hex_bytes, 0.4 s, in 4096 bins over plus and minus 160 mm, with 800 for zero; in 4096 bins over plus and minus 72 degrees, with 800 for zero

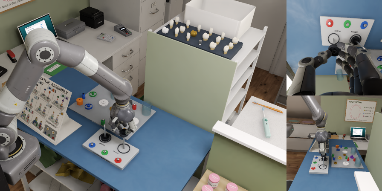R -46 1110 1101, 4 99 12, -83 -4 56, 22, tips 0 -20 175, 30 17 177, 0 25 179, -30 17 177. Base. Camera 1274, 3 63 78, 100 -4 0

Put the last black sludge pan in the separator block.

8357EE9A880C7F97FEF5D800800800800800800800800800800800800800800800
